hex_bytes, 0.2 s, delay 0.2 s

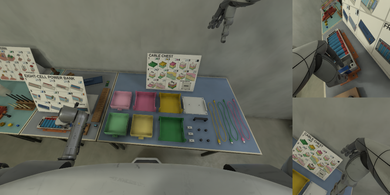R 301 230 499, 0 100 0, 1 0 100, 104, tips 9 -10 133, 25 112 135, 7 113 135, -11 113 131. L -539 757 293, 1 100 1, 100 -1 -2, 11, tips 15 -31 134, 18 -69 136, 7 -49 68, -11 -46 61. Base. Camera 784, 0 82 57, 100 0 0

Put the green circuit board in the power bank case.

8008008008008008000008008008008008008008008008008008008008018027428017FD81DE637FC80180E8008008008007F681780081382A800800800
